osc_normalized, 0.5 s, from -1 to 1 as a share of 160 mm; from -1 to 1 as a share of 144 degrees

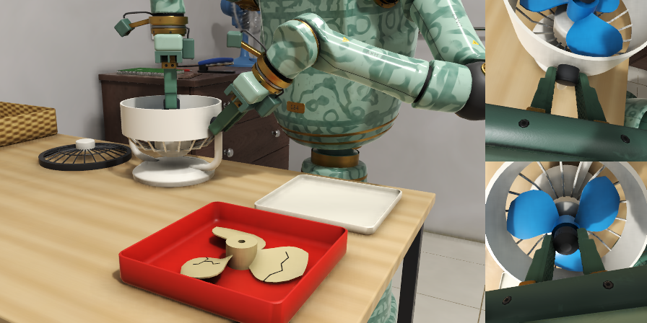R 501 29 897, 0 0 -100, -54 -84 0, 29. L 460 131 861, 29 -65 -71, -92 -40 -1, 25. Base. Camera 969 818 1031, -61 -75 -27, -78 63 0

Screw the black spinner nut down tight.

[0.002, 0.011, 0.001, 0.002, 0.002, 0.192, 0.28, 0.000, 0.000, 0.000, 0.000, 0.000, 0.000, 0.72, 0.000, 0.000, 0.000]
